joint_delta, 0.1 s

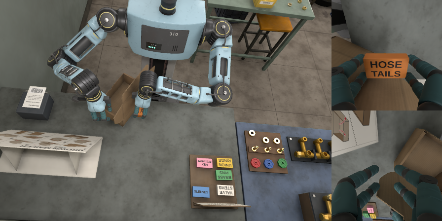R joints 42 47 -25 119 76 -116 -130, 424 -222 184, 5 17 -98, -100 1 -5, 26, tips 18 -21 131, 19 21 131, -19 22 131, -19 -21 132. L joints 70 8 -76 104 72 -98 -89, 353 -79 126, 1 -12 -99, 100 -1 1, 69, tips 19 42 131, 19 -44 131, -19 -44 131, -19 42 131. Torso joints 694. Base. Camera 832 -50 1062, -45 9 -89, -4 99 12

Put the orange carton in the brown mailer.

R500504497504503503509501t500500500i500500500m500500500r500500500 L492582518559515496475485t500491499i500513499m500513499r500487499 B500500500
